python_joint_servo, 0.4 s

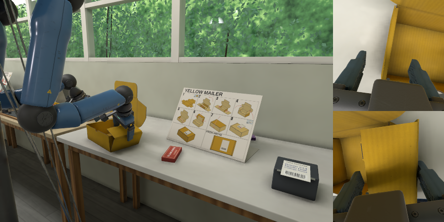R joints 5 -23 124 25 -82 6, 365 -145 85, 35 39 -85, -9 -89 -45, 94. L joints -28 -21 128 -8 -78 14, 382 91 114, 49 -11 -87, -22 -98 0, 76. Torso joints 736. Base. Camera -317 -829 405, 82 53 -23, 55 -84 1
right.servo_j([0.081, -0.409, 2.169, 0.439, -1.423, 0.100])
right.gripper.move(0.094)
left.servo_j([-0.481, -0.369, 2.242, -0.132, -1.367, 0.252])
left.gripper.move(0.076)
torso.move(0.736)
base.move(0.000, 0.000, 0.000)

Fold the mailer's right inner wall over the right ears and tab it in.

right.servo_j([0.124, -0.397, 2.159, 0.495, -1.459, 0.059])
left.servo_j([-0.480, -0.369, 2.242, -0.131, -1.366, 0.251])
